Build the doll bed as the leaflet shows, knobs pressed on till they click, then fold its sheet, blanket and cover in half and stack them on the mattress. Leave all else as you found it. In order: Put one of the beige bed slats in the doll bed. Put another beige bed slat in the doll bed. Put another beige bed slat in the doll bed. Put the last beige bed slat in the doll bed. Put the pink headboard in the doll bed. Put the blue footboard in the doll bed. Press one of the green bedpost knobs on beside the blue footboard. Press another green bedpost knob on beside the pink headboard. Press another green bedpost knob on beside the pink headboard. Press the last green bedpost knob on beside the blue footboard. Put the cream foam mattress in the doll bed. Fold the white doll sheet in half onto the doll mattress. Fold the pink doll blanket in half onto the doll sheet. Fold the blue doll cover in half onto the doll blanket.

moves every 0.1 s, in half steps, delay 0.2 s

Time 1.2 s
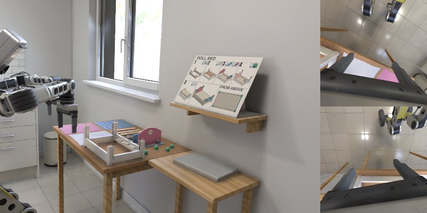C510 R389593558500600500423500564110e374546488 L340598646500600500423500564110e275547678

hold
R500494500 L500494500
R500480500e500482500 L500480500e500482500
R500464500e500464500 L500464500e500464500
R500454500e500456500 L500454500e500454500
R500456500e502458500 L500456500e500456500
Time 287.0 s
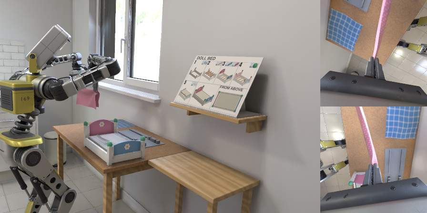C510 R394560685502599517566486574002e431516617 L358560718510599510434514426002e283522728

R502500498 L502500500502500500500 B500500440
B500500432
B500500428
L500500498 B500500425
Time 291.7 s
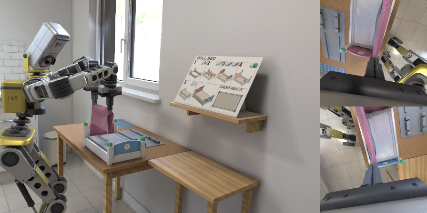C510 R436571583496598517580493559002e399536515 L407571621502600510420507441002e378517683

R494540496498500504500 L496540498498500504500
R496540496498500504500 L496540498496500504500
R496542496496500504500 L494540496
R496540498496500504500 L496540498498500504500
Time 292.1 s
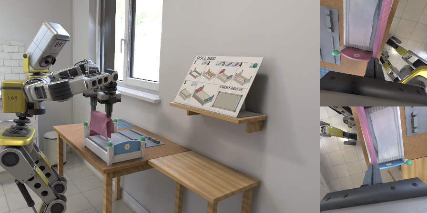C510 R435580582494599515580496559002e399539514 L406580621499600508419504441002e380521683

R500538500498500504500 L500538500498500504500
R508530506498500504500 L508532506496500504500
R516524512496500504500 L516524512496500504500
R520520516496500504500 L520518516496500504500
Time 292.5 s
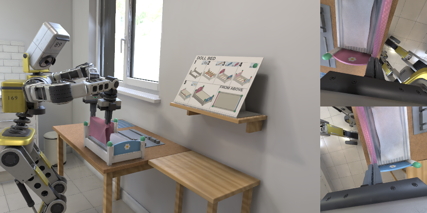C510 R434589581491599513580500559002e399541514 L405589620496600506419500441002e381526684

R522518515e521494527 L522516517498500504500
R522516515498500504500 L522516517498500504500
R520514516496500504500 L520516516498498504500
R520516516496500504500 L520518516498498504500
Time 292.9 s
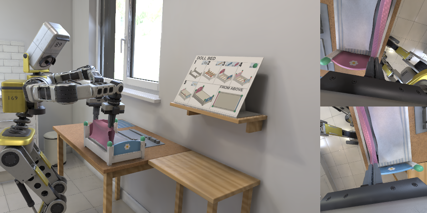C510 R438594584488599511580504559002e404541519 L409594623493600503419497441002e382530686

R522516517 L522516517496500504500
R522516515498500504500 L522516517496500504500
R520516514496500504500 L520516516498500504500
R520518516496500504500 L520518516498500504500
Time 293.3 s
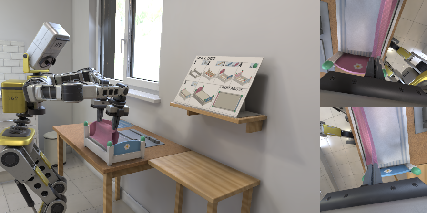C510 R443597588485599508580507559002e408541525 L414597627490600501420493441002e382534688

R520518516 L520518514498500504500
R520518514498500502500 L520518516498500504500
R520516514498500504500 L520518514498500504500
R520516516498500504500 L520518516498500504500
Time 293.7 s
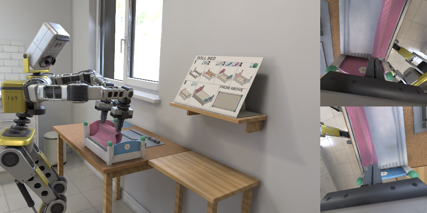C510 R447601591482598506580511559002e412543531 L418601630487599499420489441002e383538688

R520518516496500504500 L520518516498500504500
R520518514 L520518516496500502500
R520518514498498502500 L518516514496500502500
R518518512498500504500 L518516514498500504500
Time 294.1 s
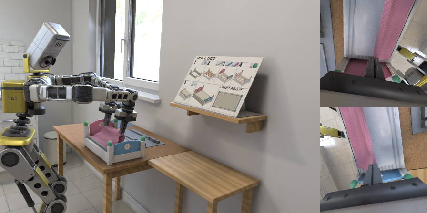C510 R451605595479598504580514559002e415544538 L423605634484599498421486441002e384541688

R518516512498500504500 L518518512
R516516512498500502500 L516516512498500502500
R516516512496500502500 L514516512498500502500
R516516510 L514516512498500502500
